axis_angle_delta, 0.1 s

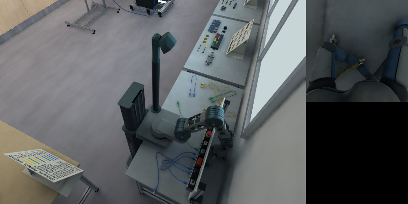R 517 51 0, 0 0 -100, 92 -39 0, 9, tips 0 -14 127, 122 0 140, 0 14 127, -122 0 140. Base. Camera 306 -610 1385, -27 53 -81, 90 44 -1

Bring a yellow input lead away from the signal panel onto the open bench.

position: 0.0 0.0 0.8; gripper: 0.0; thumb: 0.0 0.2 -0.2; index: -0.6 0.0 0.5; middle: 0.0 -0.3 -0.2; ring: 0.6 0.0 0.5
base: 0.0 0.0 0.0
